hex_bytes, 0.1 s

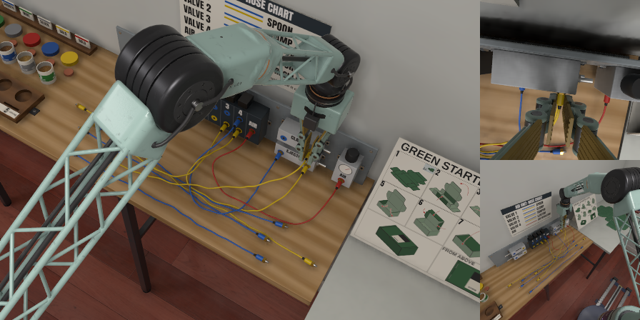R 241 1122 814, 0 100 0, 86 0 -51, 11. Base. Camera 2098, 4 82 57, 100 -5 0

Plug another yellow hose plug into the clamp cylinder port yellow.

800800800800800800DFD800800800
